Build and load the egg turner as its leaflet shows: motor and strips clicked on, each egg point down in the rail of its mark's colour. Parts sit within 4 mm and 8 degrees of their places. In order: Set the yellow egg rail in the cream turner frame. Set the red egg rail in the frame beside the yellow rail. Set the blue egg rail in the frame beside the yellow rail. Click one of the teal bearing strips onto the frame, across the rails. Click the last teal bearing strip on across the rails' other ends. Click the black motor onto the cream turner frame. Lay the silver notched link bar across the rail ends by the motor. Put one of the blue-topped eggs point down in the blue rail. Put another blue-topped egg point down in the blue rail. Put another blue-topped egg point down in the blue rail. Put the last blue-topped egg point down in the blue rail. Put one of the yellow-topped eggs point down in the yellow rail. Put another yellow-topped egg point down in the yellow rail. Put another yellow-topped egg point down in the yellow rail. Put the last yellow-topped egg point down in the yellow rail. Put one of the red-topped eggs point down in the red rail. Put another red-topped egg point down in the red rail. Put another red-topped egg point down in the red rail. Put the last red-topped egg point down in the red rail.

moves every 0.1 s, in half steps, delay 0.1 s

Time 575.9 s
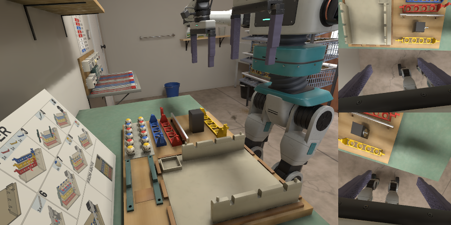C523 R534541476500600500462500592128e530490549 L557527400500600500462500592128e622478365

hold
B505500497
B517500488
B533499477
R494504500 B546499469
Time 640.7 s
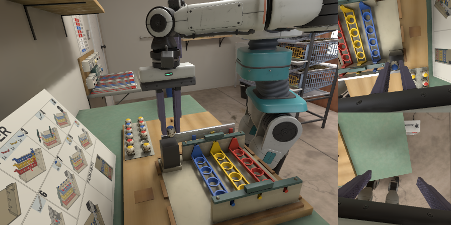C523 R509541523500600500513500599128e543490588 L500566365499600501402499478025e574497351

L565508417
L563512416e563514495
L563518418e558516497
L559534423e553512500
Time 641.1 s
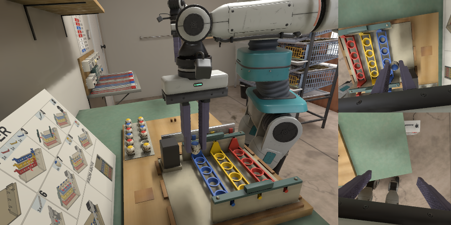C523 R509541523500600500513500599128e543491588 L514569346500600501402500478025e589499349

L554550432e544508501
L538568452
L523576472
L509560486
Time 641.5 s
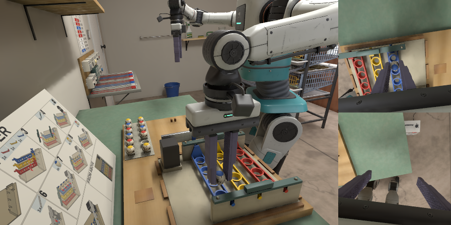C523 R509541523500600500513500599128e543490588 L522582335500600501402500478025e595500349

L501538496
L499518502
hold
hold
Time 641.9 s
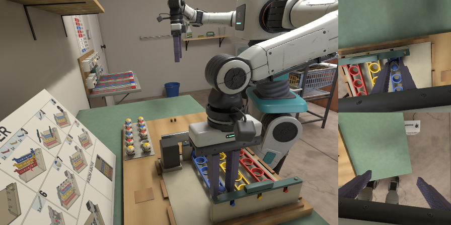C523 R509541523500600500513500599128e543490588 L523588335500600500402500478025e594500349

L500498500500500500510
hold
L500500500
hold
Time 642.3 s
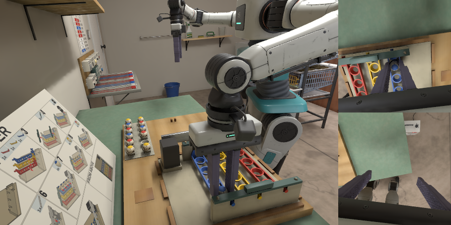C523 R509541523500600500513500599128e543490588 L523587335500600500402500478035e594500349

hold
hold
hold
hold
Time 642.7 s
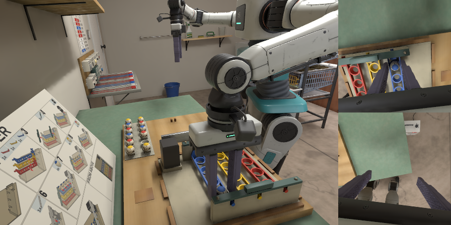C523 R509541523500600500513500599128e543490588 L523587335500600500402500478035e594500349

L500478500
L497452503
L483432519
L466424537498500499504
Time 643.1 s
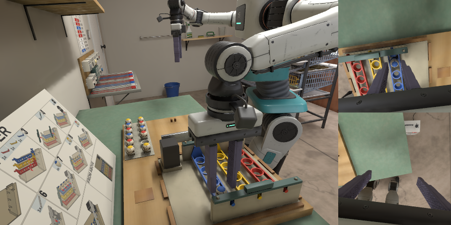C523 R509541523500600500513500599128e543490588 L521578336500600501402500478035e595500349

L448438556
L438462569
L430482577
L428492579
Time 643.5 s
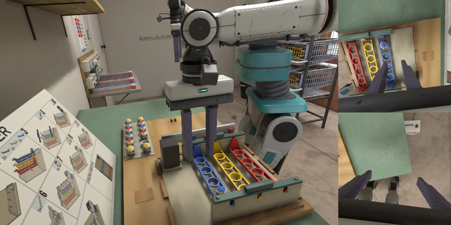C523 R509541523500600500513500599128e543490588 L508569351500600499402500478039e583498350

L428496579
L430498579
Re502500501 L429498581e422486523
L427498580
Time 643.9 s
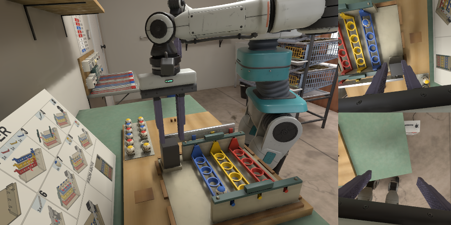C523 R509541523500600500513500599128e543490588 L493568368501600500402501478039e566496354

L426496578
L430500579502500501500
L428498579
L428500579
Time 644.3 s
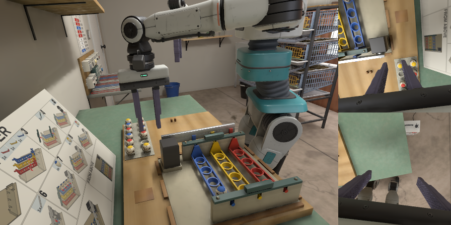C523 R509541523500600500513500599128e543490588 L477568386501600500402501478039e548494363

L429504581
L430512577
L436534569
L446552557
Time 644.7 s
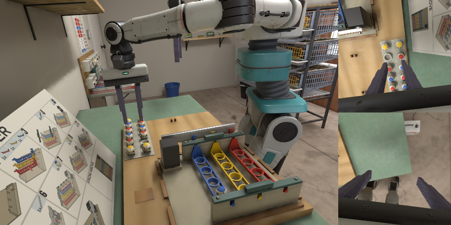C523 R509541523500600500513500599128e543490588 L462571403501600500402501478039e532496378

L468554537
L486546516
L496528501
hold
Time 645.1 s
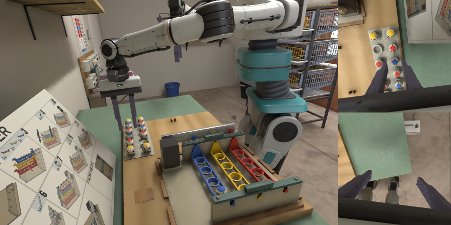C523 R509541523500600500513500599128e543490588 L458581408501600500402501478039e527500385

hold
hold
L500516500
L500534500
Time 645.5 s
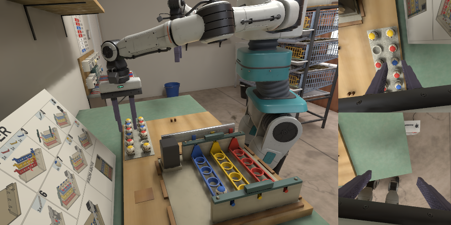C523 R509541523500600500513500599128e543490588 L458583408500600500402500478039e528501384

L500540500e498510506
L500534500
L500520500
hold
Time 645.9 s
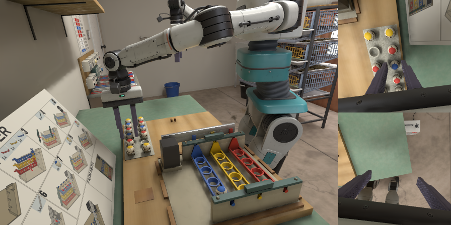C523 R509541523500600500513500599128e543491588 L458589408500600500402500478039e527503386

hold
L499500502500500500483
hold
L500500500
hold
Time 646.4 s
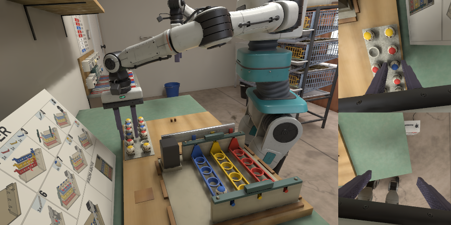C523 R509541523500600500513500599128e543491588 L457589408500600500402500478039e527503386

hold
hold
hold
hold
L502476501
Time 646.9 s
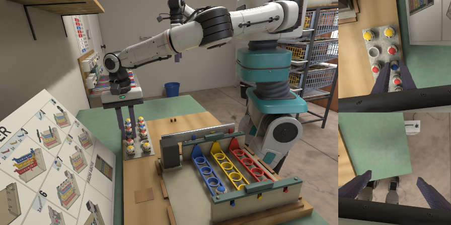C523 R509541523500600500513500599128e543491588 L458589408500600500402500478025e527503386

L503448497
L513420488
L526408475
L545420456
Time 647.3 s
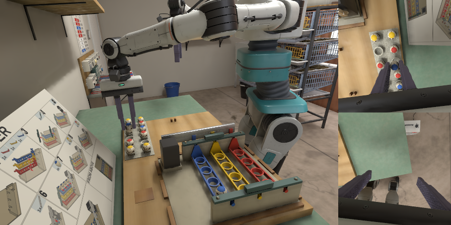C523 R509541523500600500513500599128e543491588 L461571404499600500402499478025e531496380

L562440439
L574464428
L578484423
L580496422
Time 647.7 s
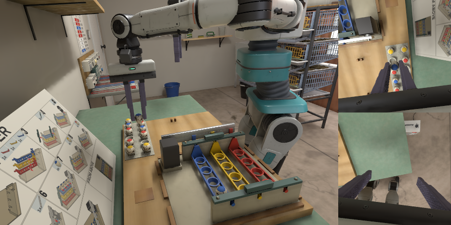C523 R509541523500600500513500599128e543491588 L475565390499600500402499478025e546493365

L580500422
L580500422
L581500420
L581500420
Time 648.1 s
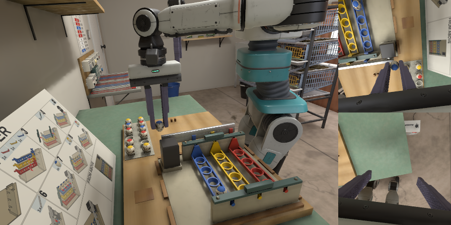C523 R509541523500600500513500599128e543491588 L493565373499600500402500478025e566496354

L580500422
L578504422
L578514423
L571536430
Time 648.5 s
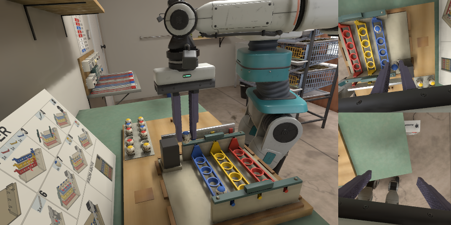C523 R509541523500600500513500599128e543491588 L512567354500600501402500478025e585499350

L562558439
L542576458
L523584476
L510568491e501504503
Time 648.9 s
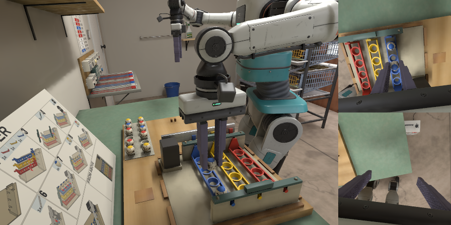C523 R509541523500600500513500599128e543491588 L520581346501600500402501478025e593500349

L503542499e497506501
L500518500
L500506500
hold
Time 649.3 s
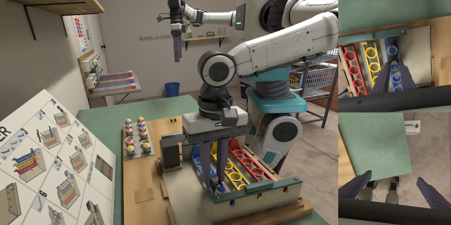C523 R509541523500600500513500599128e543490588 L520587345500600500402500478025e593500349

hold
L500500500500500500510
hold
hold
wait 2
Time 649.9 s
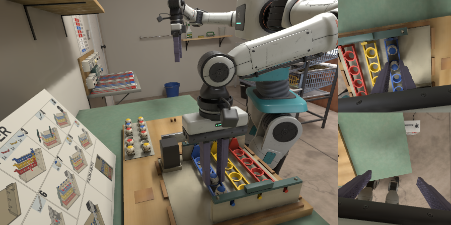C523 R509541523500600500513500599128e543490588 L520587346500600500402500478035e593500349

hold
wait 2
L499474502
L496448505
L483430524
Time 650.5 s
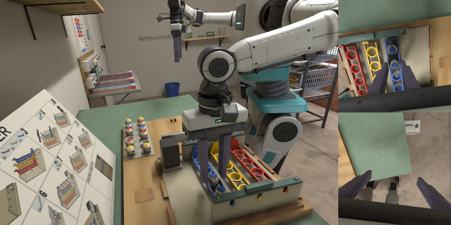C523 R509541523500600500513500599128e543490588 L520582346500600500402500478035e594500349

L467424546500500500504
L451440568
L441464583
L437484590
